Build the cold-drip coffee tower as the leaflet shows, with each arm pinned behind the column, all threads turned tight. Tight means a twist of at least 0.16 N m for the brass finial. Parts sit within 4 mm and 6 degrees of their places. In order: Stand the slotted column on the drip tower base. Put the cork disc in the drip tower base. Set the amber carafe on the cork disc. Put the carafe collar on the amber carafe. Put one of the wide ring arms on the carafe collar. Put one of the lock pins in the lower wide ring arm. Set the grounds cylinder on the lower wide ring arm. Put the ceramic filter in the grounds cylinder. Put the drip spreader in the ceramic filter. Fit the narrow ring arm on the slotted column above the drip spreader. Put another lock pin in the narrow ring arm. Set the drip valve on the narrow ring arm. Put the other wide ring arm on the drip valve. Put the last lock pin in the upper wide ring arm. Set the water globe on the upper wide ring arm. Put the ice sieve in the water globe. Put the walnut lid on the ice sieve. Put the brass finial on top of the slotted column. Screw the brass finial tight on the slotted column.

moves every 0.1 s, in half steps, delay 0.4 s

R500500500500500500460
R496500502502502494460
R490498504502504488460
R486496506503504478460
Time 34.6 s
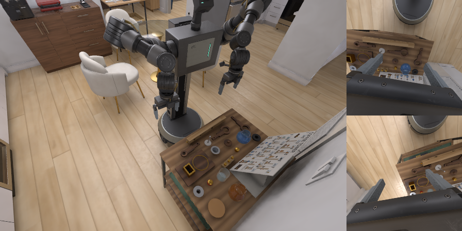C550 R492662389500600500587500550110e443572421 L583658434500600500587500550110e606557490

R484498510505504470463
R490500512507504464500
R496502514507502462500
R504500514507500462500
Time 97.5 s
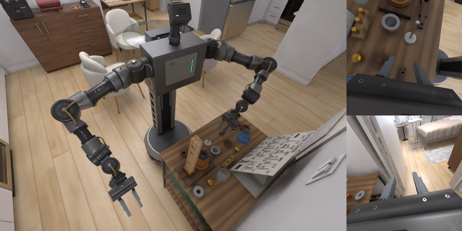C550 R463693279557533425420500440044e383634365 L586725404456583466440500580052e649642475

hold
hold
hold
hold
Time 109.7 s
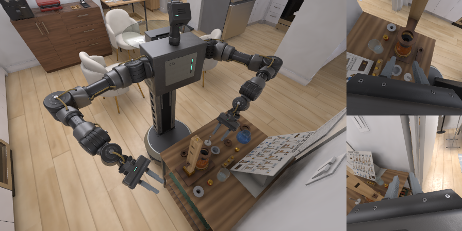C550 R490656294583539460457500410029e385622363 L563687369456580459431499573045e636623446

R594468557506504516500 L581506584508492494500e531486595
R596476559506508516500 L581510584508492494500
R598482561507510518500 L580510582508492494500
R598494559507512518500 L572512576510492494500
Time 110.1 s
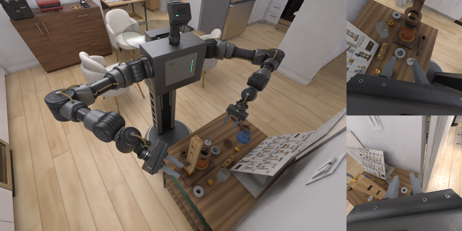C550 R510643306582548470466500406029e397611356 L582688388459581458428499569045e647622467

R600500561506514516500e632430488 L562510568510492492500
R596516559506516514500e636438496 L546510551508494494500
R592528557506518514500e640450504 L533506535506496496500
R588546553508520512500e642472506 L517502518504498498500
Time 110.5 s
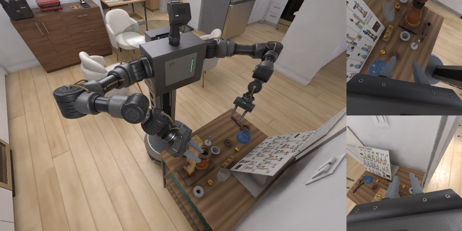C550 R529638318575559469462500408029e415599349 L599689405464584459424499565045e653621487

R584558550506520510500e636488510 L506502506
R577574546504520508500e632504512
R569584540504520504500e624520514
R559594534502520502500
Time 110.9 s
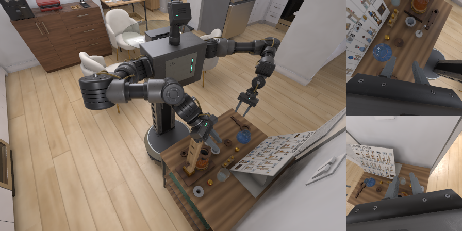C550 R549640330565568464452500412029e443586348 L609691416470587462421499561045e654621498

R551598528500520502500
R543604525500520500500
R539606521500518498500
R537610521500518498500
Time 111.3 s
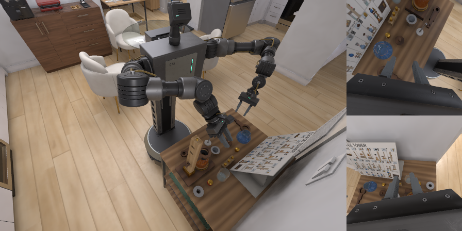C550 R565654340555572459440500420029e470587351 L610691417470588463421499561045e654621499

R535608521498518498500e587572529
R535608521498518498500
R537608521498518498500
R535610521498520500500
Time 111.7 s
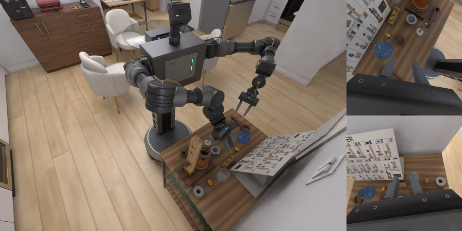C550 R574675345549573452430500429029e490598354 L610691417470588463421499561045e654621499

R535608519498518500500
R531596517498516500500
R526580515498514498500
R518562513500510498500e523570533
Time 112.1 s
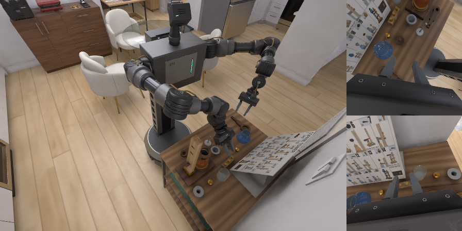C550 R581697349543572445421500438029e506614360 L610691417470588463421499561045e654621499

R512544508500508500500e513554522
R506524504500504500500
hold
hold
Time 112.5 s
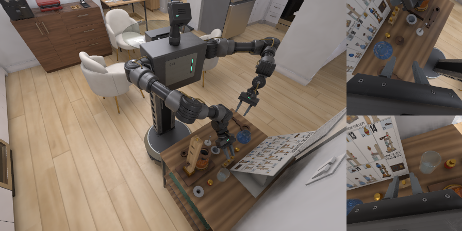C550 R588717353536571440414500448029e518632370 L610691417470588463421499561045e654621499

hold
hold
hold
hold
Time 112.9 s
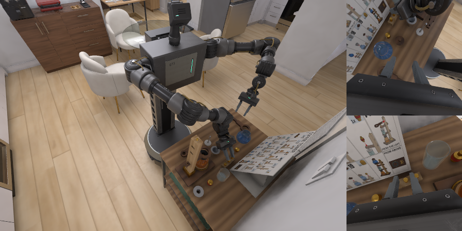C550 R590723354534571438413500451029e520639373 L610691417470588463421499561045e654621499

R500518500e494520496
R500536500e490542498
R498542498
R498534498
R500520500
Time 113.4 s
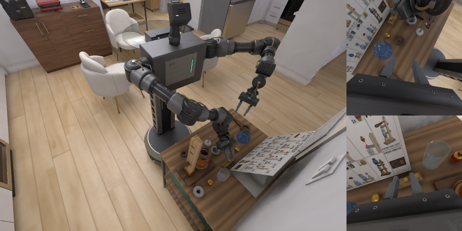C550 R590723354535571438413500451029e520639373 L610691417470588463421499561045e654621499

R500510502500500498479
R500504500
R498504500500500500500
hold
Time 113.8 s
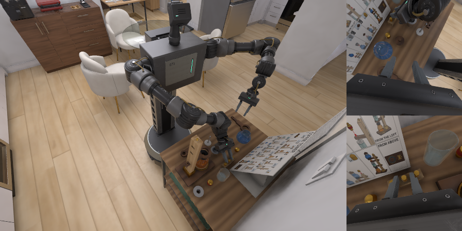C550 R590731354534571438413500451029e519646373 L610691417470588463421499561045e654621499

hold
R500502500
hold
hold
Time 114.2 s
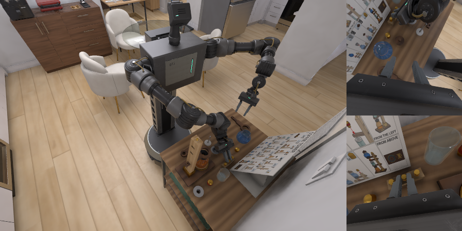C550 R590732354535571438413500451014e518647373 L610691417470588463421499561045e654621499

R500478498
R498452498500498500500
R496422490500494500500
R492408486500488500500
R487394478500482500500
R485388476500478500500
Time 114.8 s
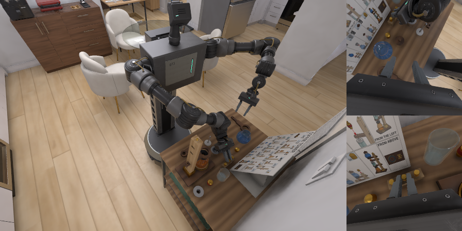C550 R590729354535571438413500451014e518647373 L610691417470588463421499561045e654621499

R485384474500476500500e443402452
R485384476500476500500
R485384476500478500500
R485384476500478500500
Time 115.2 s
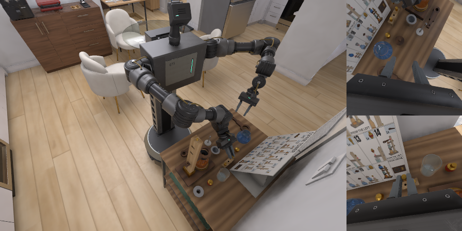C550 R588713351539571441417500445014e513634365 L610691417470588463421499561045e654621499

R483384474500476500500
R481386473500476500500
R473390471502474500500
R463396469502472500500
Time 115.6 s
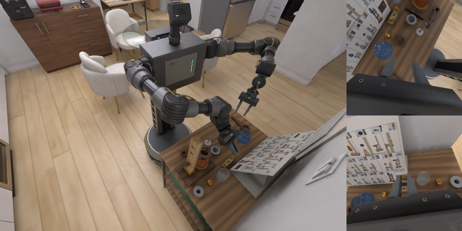C550 R585687346549570449428500431014e502615356 L610691417470588463421499561045e654621499

R451402463500470500500e395452477
R439410458500468500500e387458481
R425426456500468500500e381478482
R415440455500466500500e377494484
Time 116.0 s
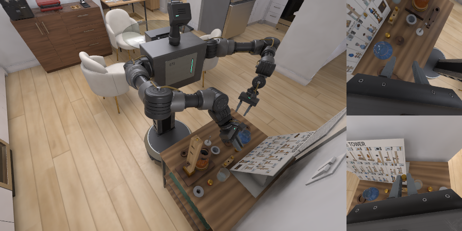C550 R580664340557571459441500419014e486601351 L610691417470588463421499561045e654621499

R407456453500466500500e380504488
R400470451500466500500e386510493
R396480451502466500500e392516499
R395490455502466500500e402516505
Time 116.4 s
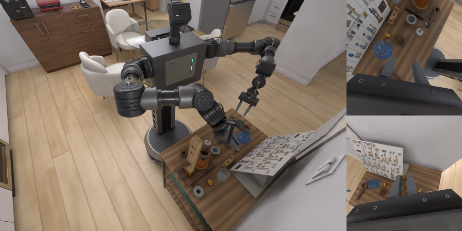C550 R569649333564571470458500409014e464594346 L610691417470588463421499561045e654621499

R397502461500464500500e416520507
R401518469500462500500
R411540483500460502500
R424560496500458502500
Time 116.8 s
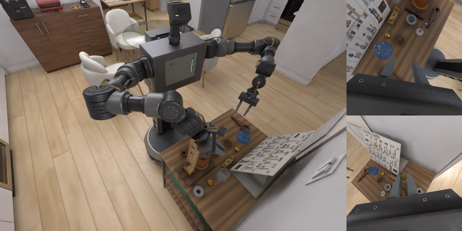C550 R547641322570571489484501401014e441595345 L610691417470588463421499561045e654621499

R442580514500458500500
R455596525500460500500
R465606535500462500500
R473610541500462502500
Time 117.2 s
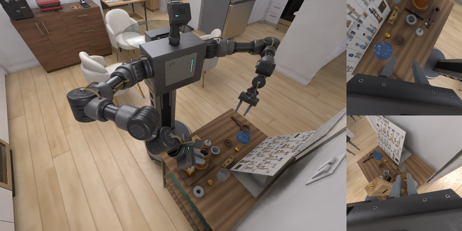C550 R528646317570571508511500401014e426600346 L609691417470588463421499561045e654621499

R477604541500464502500
R483594537500468500500
R493576534500476500500
R505556532500484500500
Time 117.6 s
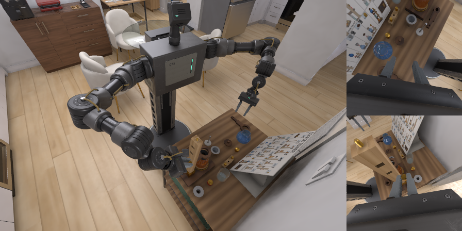C550 R519666322565571527538500407014e422608345 L610691417470588463421499561045e654621499

R517534528500490500500
R523520523
R518506515
hold
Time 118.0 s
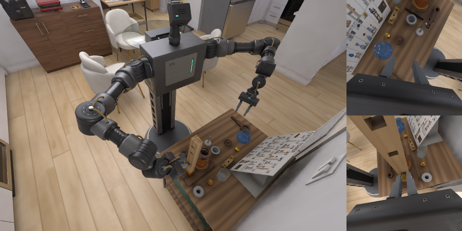C550 R516683329558571540556500417014e425615342 L610691417470588463421499561045e654621499

hold
hold
hold
hold
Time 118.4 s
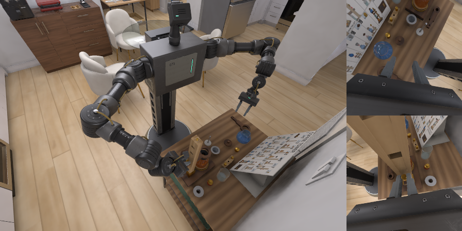C550 R520687333557571542559501419014e428618341 L610691417470588463421499561045e654621499

hold
R500500500
hold
hold
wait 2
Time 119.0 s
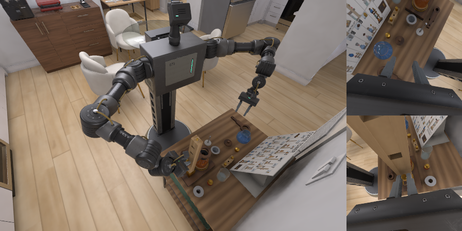C550 R520687333557571541558501419014e428618341 L610691417470588463421499561045e654621499

R502502502498500500500
R506506502
R506510504
R504510502
R500512502e504498500
R500512500
R500512500
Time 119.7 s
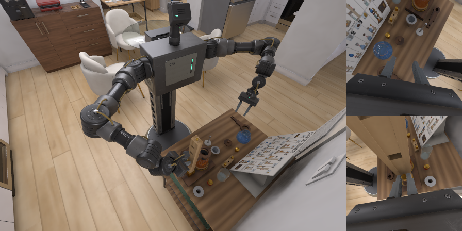C550 R520688333557571541558500419014e429618341 L610691417470588463421499561045e654621499

R500512500
R500512500
R500512500
R498510500
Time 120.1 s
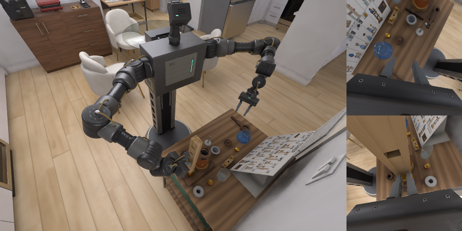C550 R521690334557571541558500419014e429618341 L610691417470588463421499561045e654621499

R498510500
hold
hold
R500500500
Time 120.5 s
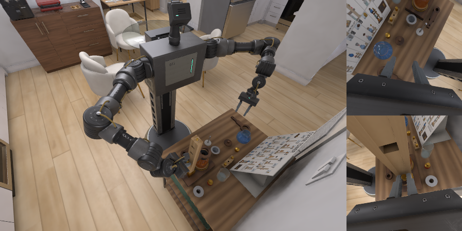C550 R521693334557571541558500419014e430620341 L610691417470588463421499561045e654621499

hold
hold
hold
R500498500500500500510
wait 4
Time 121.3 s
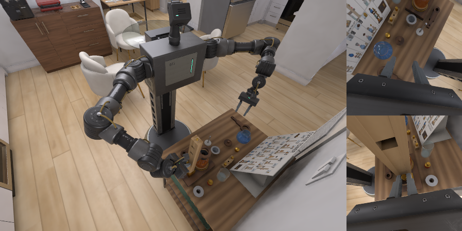C550 R521694334557571541558500419014e430620341 L610691417470588463421499561045e654621499

hold
hold
R490486492 L491504480500500500533
R478472487 L483510458500498498500
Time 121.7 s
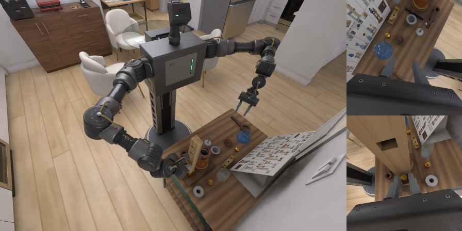C550 R521694334557571541558500419024e430620341 L610691417470588463421499561045e654621499

R464460489496500504500 L472516435
R456462501494502510500 L466520421502496498500
R459472529496506506500 L461522407e477500391
R464490557502508498500 L457524401502496498500
R468506565504504494500 L457524399500496498500
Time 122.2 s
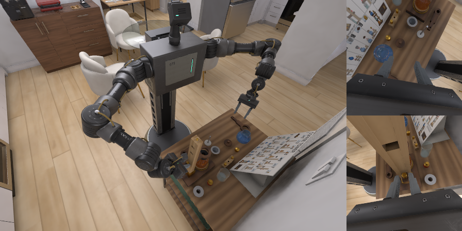C550 R519691332557571541558500419024e428619341 L608692413471588463421499561056e654621494

R474512557504498494500 L455524399500496498500
R481512545504494496500 L457524397500494498500
R487510532502492498500 L459526397
R492504516 L459524399500496498500
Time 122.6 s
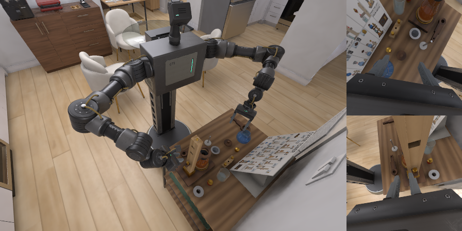C550 R510686339557573537555500416024e418615345 L600697393473589464419499559078e650622473

R496502506 L459524399500496498500
L457524397500494498500
R500500500 L459524399
L459526399500496498500
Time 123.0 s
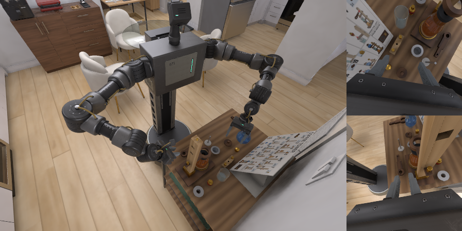C550 R506688347557571540558500418024e411618347 L592702375474590464418499557078e640625452

L461524401500496498500
L463520411500496498500
L470516425500496498500
L478514443
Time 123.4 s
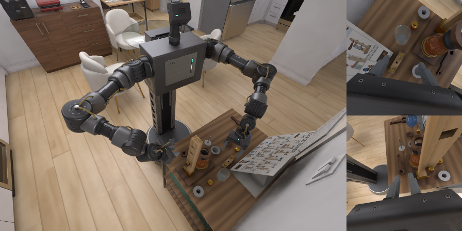C550 R506688348557571541558499419024e411618347 L583708351476590464416499554078e625629433

L485510458500498498500
L493504478
hold
hold
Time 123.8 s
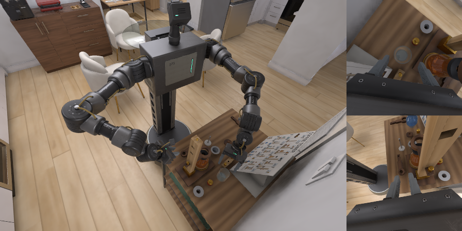C550 R506688347557571541558499419024e411618347 L576711336477591464415499552078e606632419

hold
hold
hold
hold
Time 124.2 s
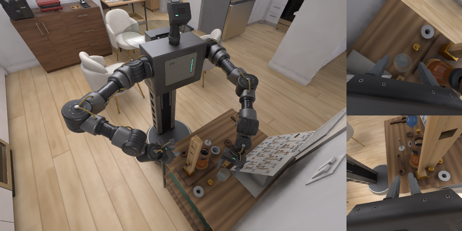C550 R506688347557571541558499419024e411618347 L574713330478591464414500552078e597633415

hold
L502500500
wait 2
L500500502
hold
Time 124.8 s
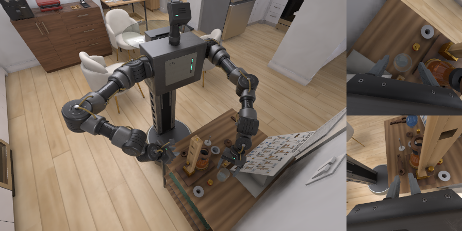C550 R506688348557571541558500419024e411618347 L574713330478591464414500552078e597633415

hold
hold
L502518500
L500536502500498500500
L500546502
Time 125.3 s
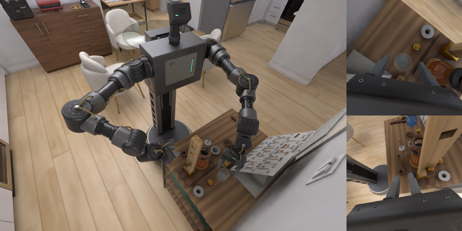C550 R506688348557571541558500419024e411618347 L574713330479591464414500552078e598633415

L500540500
L500536500
L498530502
L500520500
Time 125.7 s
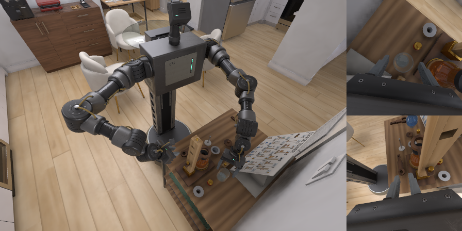C550 R506688348557571541558499419024e411618347 L574717331479591464414500551078e597635415

L500512500500500500473
L502506500
hold
hold
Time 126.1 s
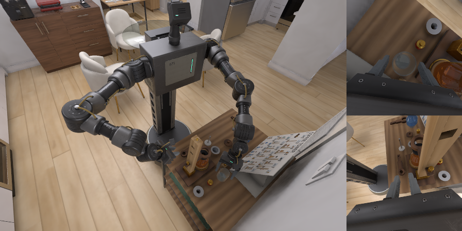C550 R506688348557571541558499419024e411618347 L574724330479591464414500551078e595640414

hold
hold
L500478500
L500454500498500502493
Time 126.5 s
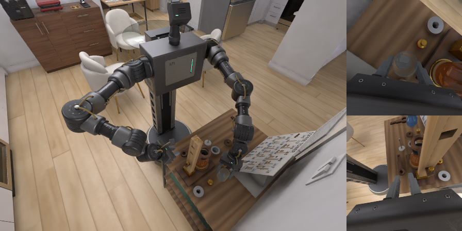C550 R506688348557571541558499419024e411618347 L574726330479591464414500551058e594641414

L498426500498502500500
L498410502
L494394498500504500500
L494388498
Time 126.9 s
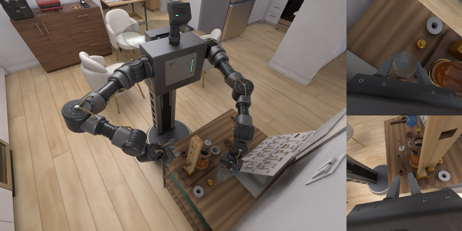C550 R506688347557571541558500419024e411618347 L574723330479591464414500551058e594641414

L486386502502504500500
L478390513502506500500
L461400525500506500500
L447412540500506502500
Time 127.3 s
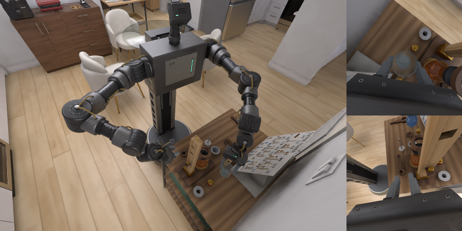C550 R506688348557571541558500419024e411618347 L574705330478590463415500552058e599630415

L432432554500506502500
L422448562500506500500
L420462564500508500500
L424472558500508500500
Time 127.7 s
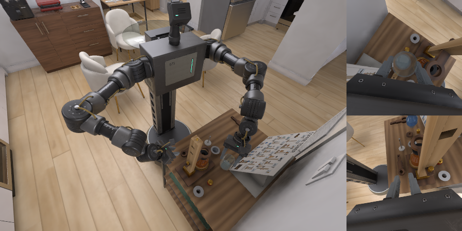C550 R506688347557571541558500419024e411618347 L568683333477591465417500555058e601615417

L439500546502508502500
L455524531502510502500
L476538517
L490538506500504500500
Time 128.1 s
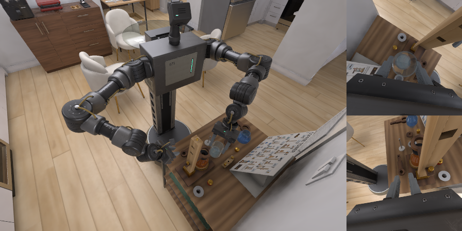C550 R506688348557571541558500419024e411618347 L553673345475590465419501559058e604608420

L498524502
hold
hold
hold
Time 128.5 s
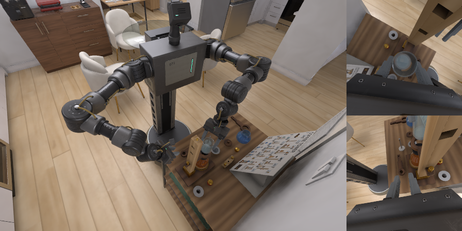C550 R506688348557571541558500419024e411618347 L545678351473591468422499563058e604610419

hold
hold
hold
hold
L500502500
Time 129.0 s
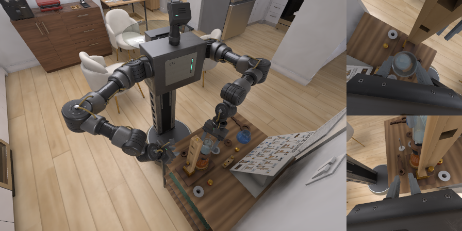C550 R506688348557571541558499419024e411618347 L545680351473591467423500563058e604612419

L500506500
L500510502
L500510502500498498500e498498500
L500510502
L500508500
L500508500
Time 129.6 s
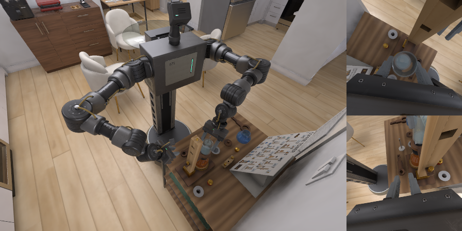C550 R506688348557571541558499419024e411618347 L545680351473591467423500563058e604612419

L500510500
L502510502
L502510502
L502510502
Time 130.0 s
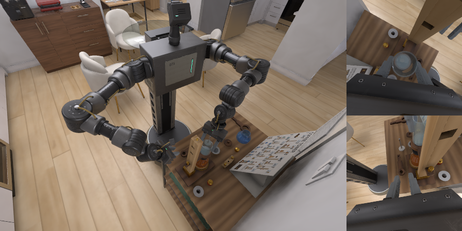C550 R506688348557571541558499419024e411618347 L545683351474591467422500563058e603613419

L502510502
L502508502
hold
hold
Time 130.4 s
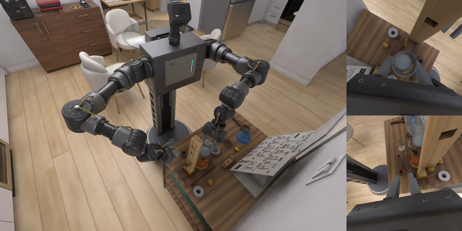C550 R506688348557571541558499419024e411618347 L545685351474591467422500563058e604614419

L500502500500500500500
hold
L498502500500500500512
hold
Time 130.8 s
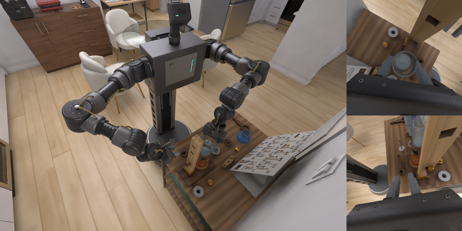C550 R506688348557571541558499419024e411618347 L545686351474591467422500563058e604615419

hold
L500500500
hold
hold
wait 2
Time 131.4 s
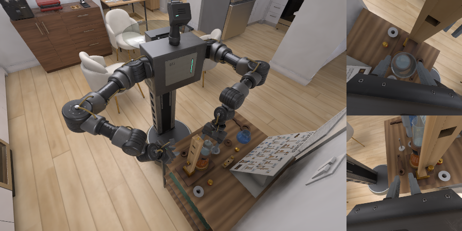C550 R506688348557571541558500419024e411618347 L545686351474591467422500563070e604615419

L506478508
L515456520500500500461
L533446535
L548454551502500498500
L560488566506506496500
